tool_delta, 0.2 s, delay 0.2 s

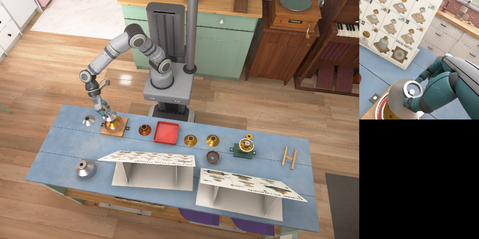R -394 1047 657, 36 93 -3, -9 0 -100, 19, tips 12 17 105, 13 61 105, 5 36 57. Base. Camera 1203, -1 86 51, 100 1 0

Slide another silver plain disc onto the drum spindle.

R488502528500500500485t500505499i500495499m500500500 B500500500
